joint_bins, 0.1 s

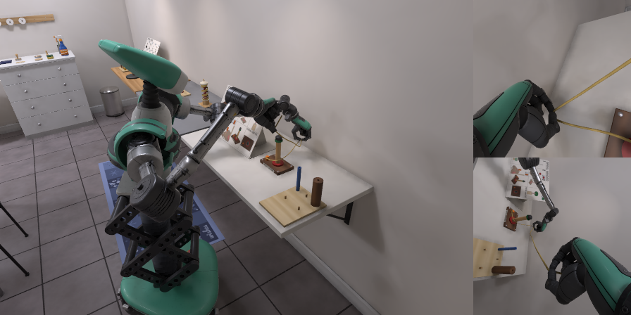R joints 102 79 -57 112 115 -67 -56, 480 -245 406, 62 4 -78, 10 99 12, 0, tips 17 40 107, 19 53 109, 7 45 63, -10 43 56, -22 42 51. L joints 69 22 -38 61 37 -75 6, 701 205 105, -6 9 -99, -98 20 8, 0, tips 18 -39 106, 19 -51 108, 7 -45 63, -10 -43 56, -22 -42 51. Torso joints 232. Base. Camera 299 -1115 840, 5 85 -52, 100 -8 -4

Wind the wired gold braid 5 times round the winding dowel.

129 126 128 125 127 127 128 0 128 128 128 128 128 128 128 128 128 128 128 128 128 128 128 122 139 129 147 130 118 129 0 128 128 128 128 128 128 128 128 128 128 128 128 128 128 128 128 128 128 128
